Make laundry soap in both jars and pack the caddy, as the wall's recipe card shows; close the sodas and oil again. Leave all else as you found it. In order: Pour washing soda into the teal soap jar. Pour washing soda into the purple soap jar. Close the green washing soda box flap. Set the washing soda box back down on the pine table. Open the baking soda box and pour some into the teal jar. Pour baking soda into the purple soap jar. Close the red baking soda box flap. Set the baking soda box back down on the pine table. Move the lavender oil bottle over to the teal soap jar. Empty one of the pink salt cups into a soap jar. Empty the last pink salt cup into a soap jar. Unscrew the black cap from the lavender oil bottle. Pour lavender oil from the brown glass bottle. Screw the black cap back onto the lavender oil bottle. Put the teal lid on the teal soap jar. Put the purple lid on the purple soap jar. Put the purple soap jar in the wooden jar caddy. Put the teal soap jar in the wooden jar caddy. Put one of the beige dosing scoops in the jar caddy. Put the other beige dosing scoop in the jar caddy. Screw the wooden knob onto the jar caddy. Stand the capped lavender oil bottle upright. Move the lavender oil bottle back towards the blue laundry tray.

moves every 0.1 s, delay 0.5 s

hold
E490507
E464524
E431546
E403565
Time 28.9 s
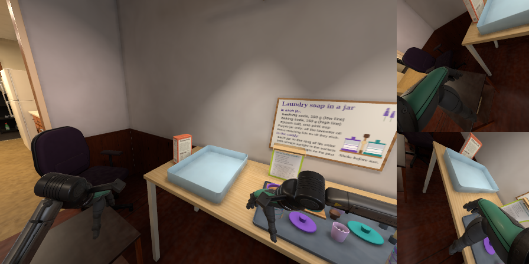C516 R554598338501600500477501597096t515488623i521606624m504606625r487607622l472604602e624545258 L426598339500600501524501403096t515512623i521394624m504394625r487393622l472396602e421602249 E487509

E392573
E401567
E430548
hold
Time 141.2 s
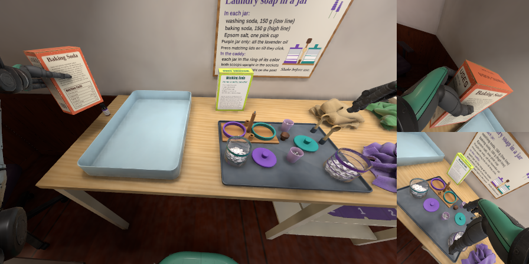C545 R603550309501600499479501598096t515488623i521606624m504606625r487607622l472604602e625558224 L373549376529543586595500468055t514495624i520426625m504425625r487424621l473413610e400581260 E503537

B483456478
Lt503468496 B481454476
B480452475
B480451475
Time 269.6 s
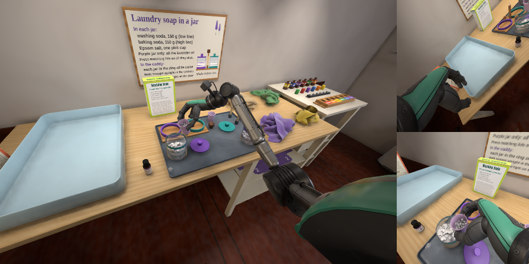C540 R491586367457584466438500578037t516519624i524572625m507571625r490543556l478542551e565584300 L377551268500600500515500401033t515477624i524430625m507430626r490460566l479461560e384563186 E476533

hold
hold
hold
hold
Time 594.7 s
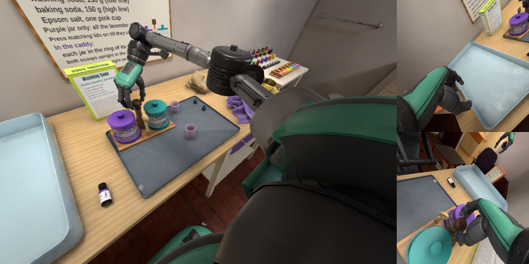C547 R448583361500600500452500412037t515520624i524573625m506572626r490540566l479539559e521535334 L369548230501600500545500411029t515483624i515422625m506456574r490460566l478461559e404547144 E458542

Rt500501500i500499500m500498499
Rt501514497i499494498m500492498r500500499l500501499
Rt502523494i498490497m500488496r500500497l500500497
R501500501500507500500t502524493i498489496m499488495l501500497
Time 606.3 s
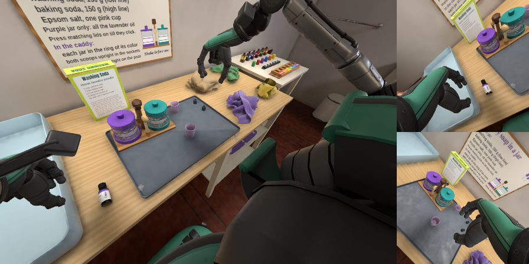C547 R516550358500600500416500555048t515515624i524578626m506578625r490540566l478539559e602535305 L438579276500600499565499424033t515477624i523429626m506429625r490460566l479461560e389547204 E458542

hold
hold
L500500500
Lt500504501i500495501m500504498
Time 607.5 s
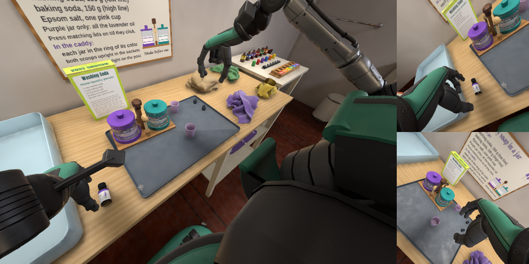C547 R516550358500600500416500555048t515515624i524578626m506578625r490540566l478539559e602535306 L442588279500600499566500425057t515501626i519403626m505455594r490460566l479461560e391551209 E458542

L499499502498494501500t500493501i499514502
L498500504496488501500t500489501i500516501e505494519
L495500506493478501500t500487501i500511500e507483531
L493500509490470502500i500510500e510470540
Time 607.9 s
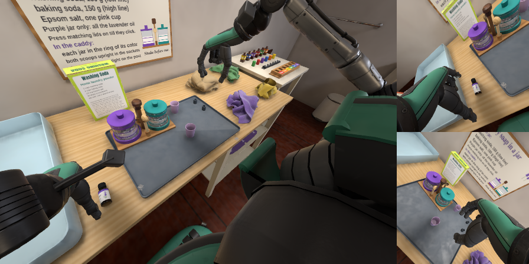C547 R516550358500600500416500555048t515515624i524578626m506578625r490540566l478539559e602535306 L442588279500600499566500425072t515512623i515394624m506456575r490460566l479461560e391551209 E458542

L492500511489465503500i500510500e514456543
L491498511489463503500t500497498i500504500e518450539
L491499510488462503500t500492499i500504500e521456534
L491499510488463503500t500490500e524466530
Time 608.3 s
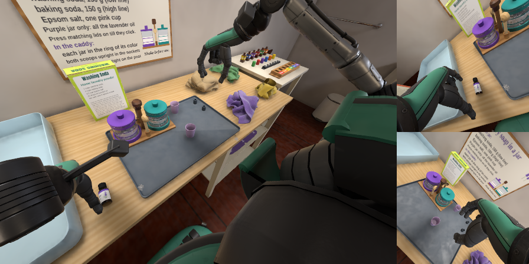C547 R516550358500600500416500555048t515515624i524578626m506578625r490540566l478539559e602535306 L441588280500600494579496439052t515501626i515412625m506456575r490460566l479461560e393548217 E458542

L491501510489464502500t500498500i500505499m500500499e523477525
L492506509490466502500t501487499i502516497m500500497r500500498l500500498e522484521
L494518506492474501500t500497500i500499500m501500500r499500500l500501500e519493518
L495526504494483501500t500498500i500499501m500500501e516500515
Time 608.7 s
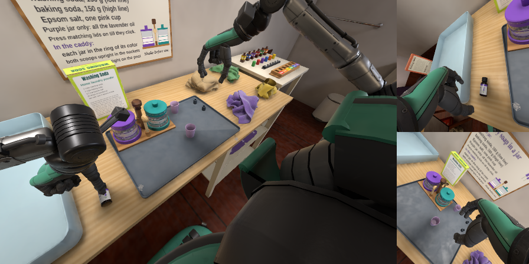C547 R516550358500600500417500555048t515515624i524578626m506578625r490540566l478539559e602535306 L438588284504597478599494490040t515493624i515419626m506456575r490460566l479461560e400529234 E458542

L497527502497490501500i499492501r500500501l500500501e512502511
L499520501e507503507
L500511500500499500500
hold
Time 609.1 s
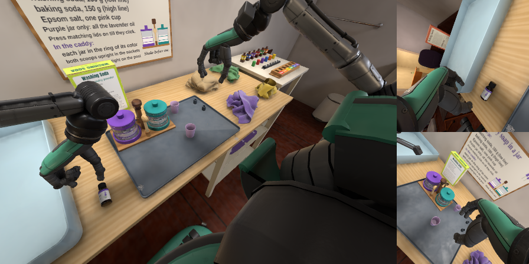C547 R516550358500600500416500555048t515515624i524578626m506578625r490540566l478539559e602535305 L435592288514594468593499538024t515482624i516430624m506456573r490460565l479461559e410522243 E458542

hold
hold
hold
Le506487502
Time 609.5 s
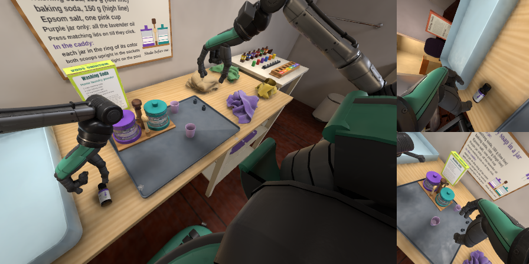C548 R516550358500600500417500555048t515515624i524578626m506578625r490540566l478539559e602535305 L434600288517593466589501546030t515485624i515422625m506456574r490460566l478461560e413523247 E458542

Le514476506
L500498501e518472506
Le519474506
Le520477505
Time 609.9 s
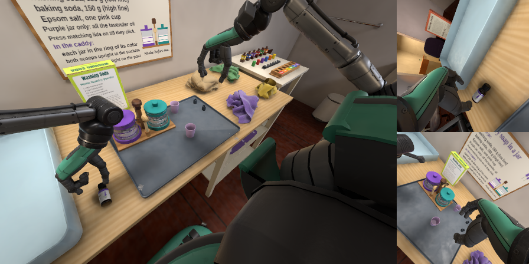C547 R516550358500600500416500555048t515515624i524578626m506578625r490540566l478539559e602535306 L434600288517593466589501546031t515485624i515422625m506456574r490460566l478461560e413523247 E458542

hold
L499499500501500500500
hold
hold
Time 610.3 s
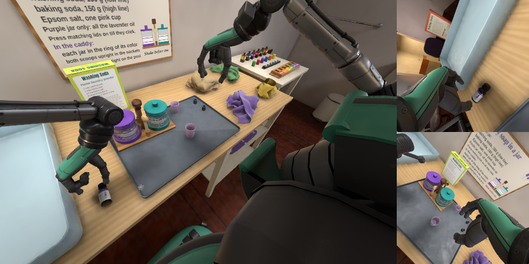C547 R516550358500600500416500555048t515515624i524578626m506578625r490540566l478539559e602535306 L434600288517593466589501546031t515485624i515422625m506456574r490460566l478461560e420513249 E458542

hold
L501504500
L502509499
L502516499e495516502
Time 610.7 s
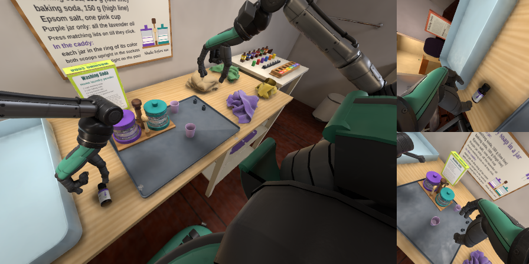C548 R516550358500600500416500555048t515515624i524578626m506578625r490540566l478539559e602535305 L434600288517593467589500546031t515485624i515422625m506456574r490460566l478461560e423509250 E458542

L502522498e492523502
L502523498e492526502
L502520499500500500500e493525501
L502517498e495520501
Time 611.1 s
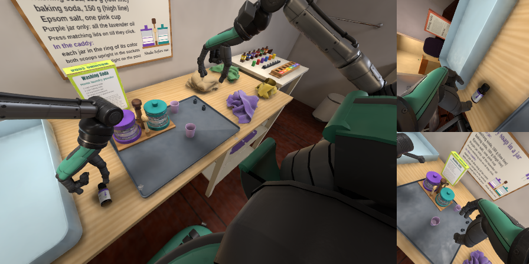C548 R516550358500600500416500555048t515515624i524578626m506578625r490540566l478539559e602535306 L435602288517593467589500546031t515485624i515422625m506456574r490460566l478461560e423510250 E458542

L501512499e496515500
L500507500e497511500
L500504500e498508500
Le498504499
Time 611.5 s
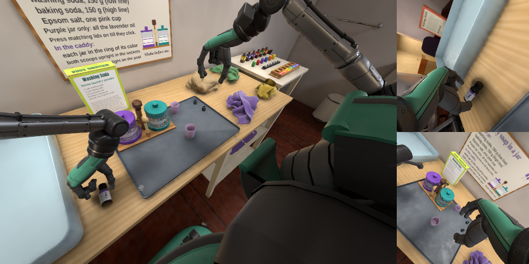C547 R516550358500600500416500555048t515515624i524578626m506578625r490540566l478539559e602535306 L435612288517593467589500546031t515485624i515422625m506456574r490460566l478461560e420522251 E458542

hold
hold
Lt500496500i500503500
Lt500494500i500505500
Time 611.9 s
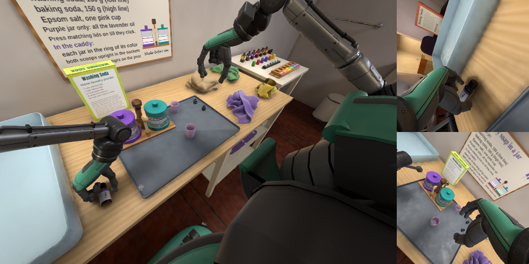C547 R516550358500600500416500555048t515515624i524578626m506578625r490540566l478539559e602535305 L436616288517593467589500546031t515485624i515422625m506456574r490460566l478461560e418526251 E458542

Lt500494500
Lt500495500i500505500
Lt500496500i500504500
Lt500496500i500504500
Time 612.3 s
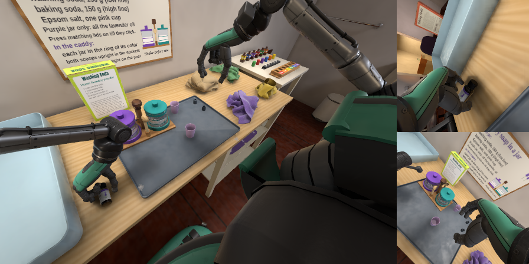C547 R516550358500600500416500555048t515515624i524578626m506578625r490540566l478539559e602535306 L436616288517593467589500546030t515484624i515422625m506456574r490460566l478461560e418527251 E458542

Lt500496500i500504500
Lt500496500i500504500
Lt500495500i500505500
Lt500495500i500505500
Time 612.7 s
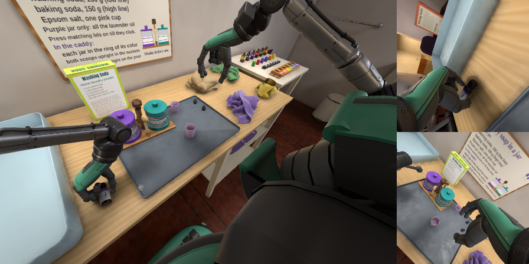C547 R516550358500600500416500555048t515515624i524578626m506578625r490540566l478539559e602535306 L436616288517593467589500546020t515477624i515428625m506456574r490460566l478461560e418527251 E458542

Lt500494498i500506498
Lt502481494i503519494m500500497r500500497l501500498
Lt503469487i505530487l501500497
Lt504467486i506532486m500500497r500500497
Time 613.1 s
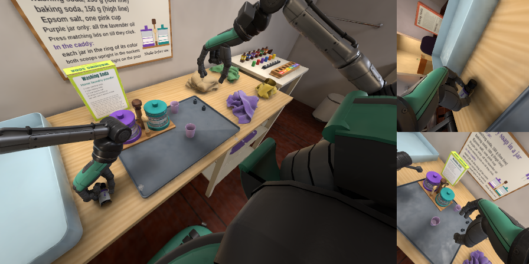C547 R516550358500600500416500555048t515515624i524578626m506578625r490540566l478539559e602535306 L436616288517593467589500546014t515473625i515432626m506456574r490460566l478461560e418527251 E458542

Li505533485m500500497r500500497l501500497
Lm500500497r500500497
Lm500500497r500500497l500500498
Lm500500497r500500497l500500498
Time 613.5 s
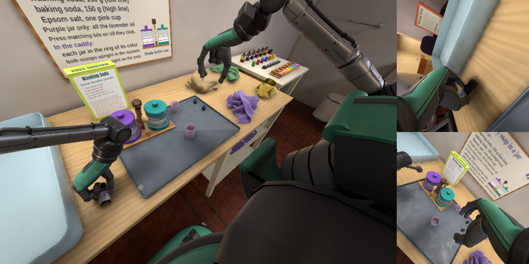C547 R516550358500600500416500555048t515515624i524578626m506578625r490540566l478539559e602535306 L436615288517593467589500546010t515470624i516434625m506456572r490460564l479461558e418527251 E458542

hold
Lm500500497r500499497l500499498
L500495500e497501498
L500488500m500500497l500499498e495498496
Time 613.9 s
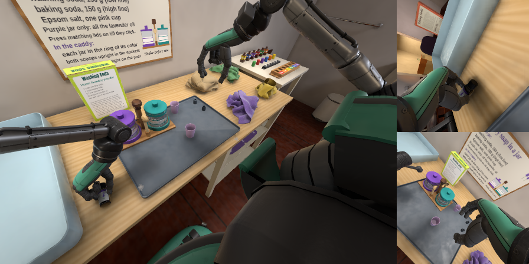C547 R516550358500600500416500555048t515515624i524578626m506578625r490540566l478539559e602535306 L436615288517593467589500546009t515469624i515435625m506456568r490460561l479461555e418527251 E458542

L500481499
L500476499t504468486i506531486m500499498r499499499l500499499
L500475500
L500475500
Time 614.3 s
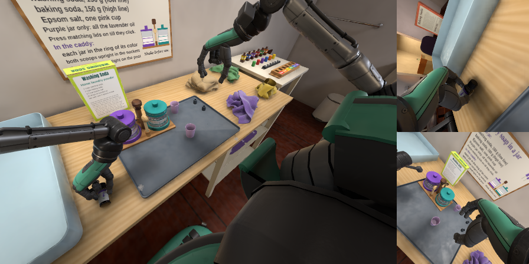C547 R516550358500600500416500555048t515515624i524578626m506578625r490540566l478539559e602535306 L436615288517593467589500546009t515469624i515435625m506456565r490459558l479460553e418527250 E458542

L500475500r500498499
L500476500
L500480500
L500484500
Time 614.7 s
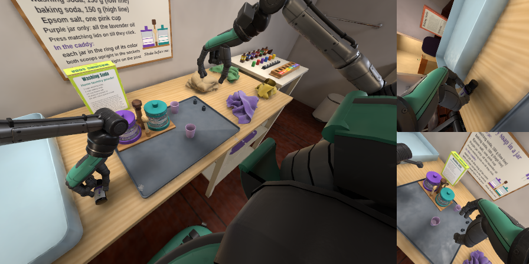C547 R516550358500600500416500555048t515515624i524578626m506578625r490540566l478539559e602535306 L436606288517593467589500546009t515469624i515435625m506455562r490458556l478459551e416522248 E458542

L500491500e502493500
L500497500
hold
hold
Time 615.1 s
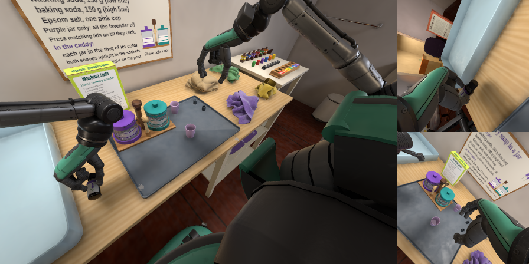C547 R516550358500600500416500555048t515515624i524578626m506578625r490540566l478539559e602535306 L436596288517593467589500546009t515469624i515435625m506455562r490457556l478459551e415517246 E458542

hold
B496497500
B488491500
B479485500
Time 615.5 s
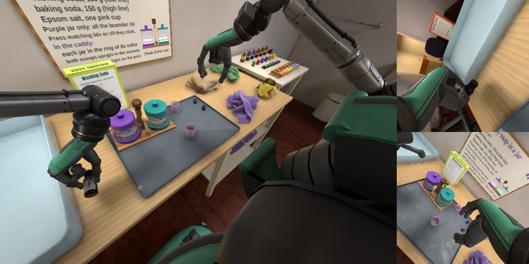C547 R516550358500600500416500555048t515515624i524578626m506578625r490540566l478539559e602535305 L436593287517593467589500546009t515469624i515435625m506455562r490457556l478459551e415515246 E458542

B472480500
B467476500
B464473500
B463473500
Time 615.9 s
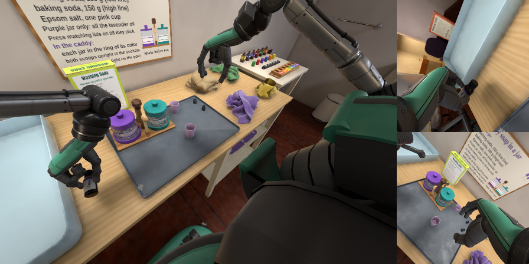C548 R516550358501600500416501555048t515515624i524578626m506578625r490540566l478539559e604535305 L436594287517593467589500546009t515469624i515435625m506455562r490457556l478459551e417515246 E458542

B464474500
B467476500
B473480500
B480485500
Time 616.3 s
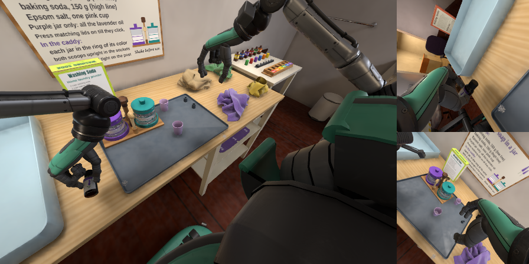C547 R516550358500600500417500555048t515515624i524578626m506578625r490540566l478539559e602535306 L436593288517593467589500546009t515469624i515435625m506455562r490457556l478459551e415515246 E458542

B488491500
R496500501
hold
hold
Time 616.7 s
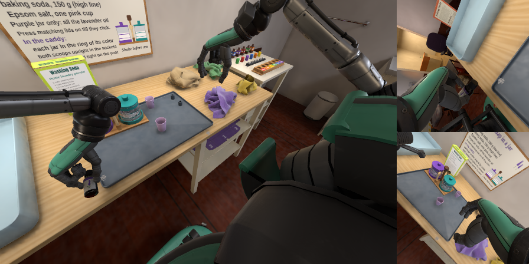C547 R516550358500600500416500555048t515515624i524578626m506578625r490540566l478539559e601535306 L435593288517593467589501546009t515469624i515435625m506455562r490457556l478459551e414515246 E458542

hold
hold
hold
hold
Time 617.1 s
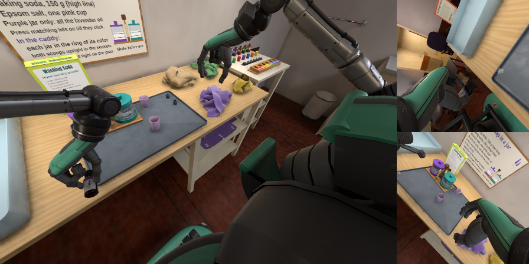C547 R516550358500600500416500555048t515515624i524578626m506578625r490540566l478539559e602535305 L436593288517593467589501546009t515469624i515435625m506455562r490457556l478459551e415515246 E458542

hold
L496500499506502499500
L492499498513504498500
L485498497522506496500
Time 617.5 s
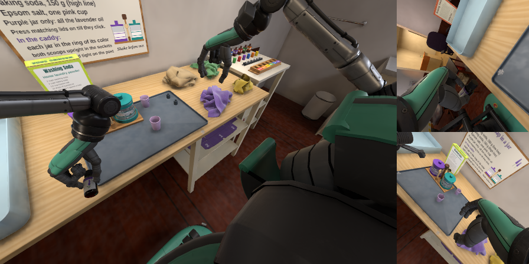C547 R516550358500600500416500555048t515515624i524578626m506578625r490540566l478539559e602535306 L436593288517593467589500546009t515469624i515435625m506455562r490457556l478459551e415515246 E458542

L479499496530508495500
L476500495535510494500
L476500495537510494500
L477501495536508497500
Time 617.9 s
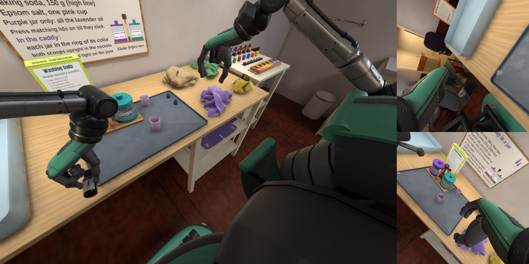C548 R516550358500600500416500555048t515515624i524578626m506578625r490540566l478539559e602535305 L434593287517595475590495543009t515469624i515435625m506455562r490457556l478459551e411513242 E458542

L479502496534505501500e475524435
Re500502501 L480503496530497509500e482539454
L481503496526489515500e489547475
L486504499521486516500e494554491
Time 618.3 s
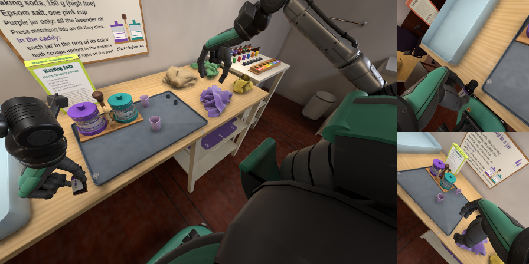C547 R516550358500600500416500555048t515515624i524578626m506578625r490540566l478539559e602535306 L425593288525595520593470521009t515469624i515435625m506455562r490457556l478459551e395510217 E458542

L489505500516487515500e500564496
L490508499513487513500e505566496
L489509499513486513500e511564497
L488513500515485515500e519568498
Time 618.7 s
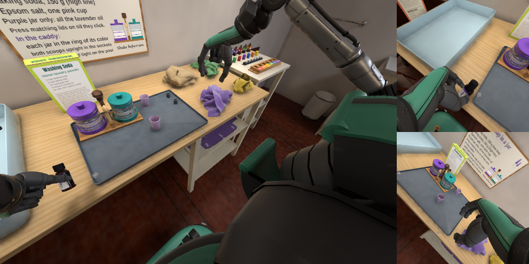C548 R516549358500600500417500555048t515515624i524578626m506578625r490540566l478539559e603534306 L416593288515578561596474509009t515469624i515435625m506455562r490457556l478459551e387523196 E458542

L488517501516484517500e527570496
L490516500515485515500e530559496
L493513499511488511500e527544496
L496509499507493507500e517526498
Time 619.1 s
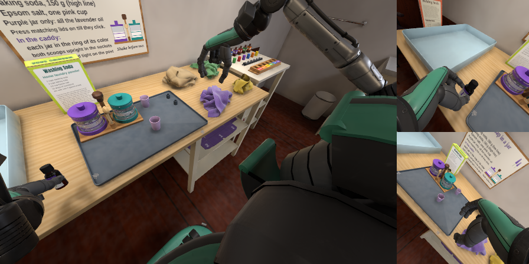C547 R516550358500600500416500555048t515515624i524578626m506578625r490540566l478539559e602534305 L410595289488563577597489524009t515469624i515435625m506455562r490457556l478459551e388550194 E458542

Le507511499
hold
hold
hold
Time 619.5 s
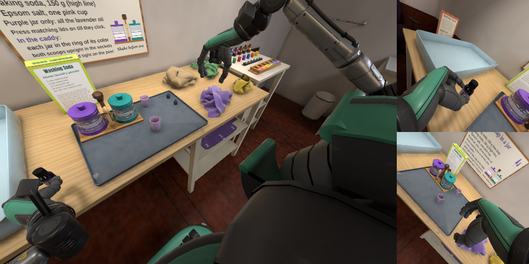C547 R516550358500600500416500555048t515515624i524578626m506578625r490540566l478539559e602534305 L404600289461540583591501542009t515469624i515435625m506455562r490457556l478459551e399574192 E458542

Le506507496
Le514516490
L501500500e520522487
Le522523486
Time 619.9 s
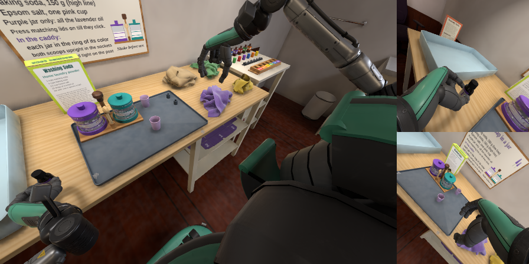C547 R516550358500600500416500555048t515515624i524578626m506578625r490540566l478539559e602534305 L404600289458537583590503544009t515469624i515435625m506455562r490457556l478459551e401577192 E458542

Le524522487
L501500500e527521487
L501499501e529521488
Le531520489
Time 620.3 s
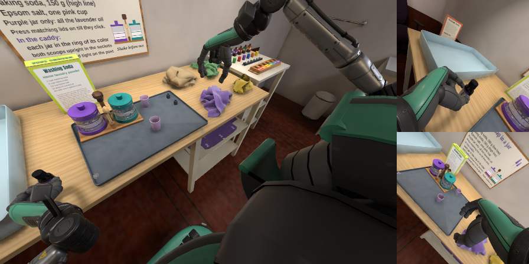C547 R516550358500600500416500555048t515515624i524578626m506578625r490540566l478539559e602534305 L404601289458538583589502545009t515469624i515435625m506455562r490457556l478459551e406583188 E458542

L501500500e533519490
Le530515492
hold
hold
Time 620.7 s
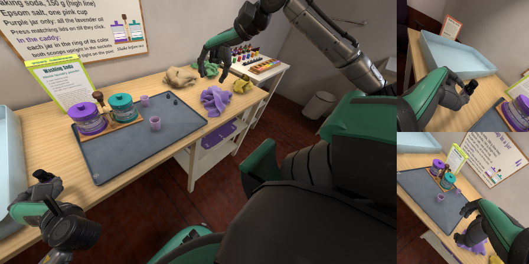C547 R516550358500600500416500555048t515515624i524578626m506578625r490540566l478539559e602534305 L403601289458538582589502545009t515469624i515435625m506455562r490457556l478459551e417592183 E458542

hold
L500503500
L500507500
L501513500
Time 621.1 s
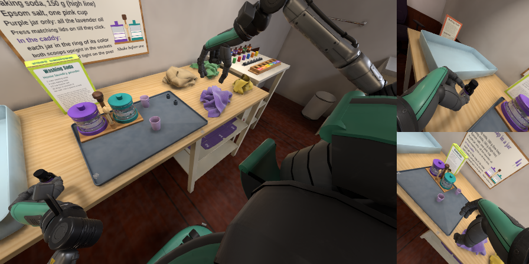C547 R516550358500600500416500555048t515515624i524578626m506578625r490540566l478539559e602534305 L403601289457538582589503545009t515469624i515435625m506455562r490457556l478459551e428598180 E458542

L501516500
L500514499
L500510499
hold
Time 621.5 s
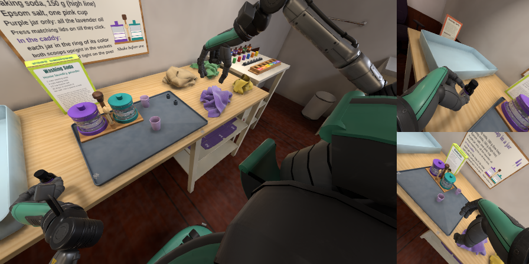C547 R516550358500600500416500555048t515515624i524578626m506578625r490540566l478539559e602534305 L403602289457538582589503545009t515469624i515435625m506455562r490457556l478459551e429598180 E458542

hold
hold
L500501500
L500502500
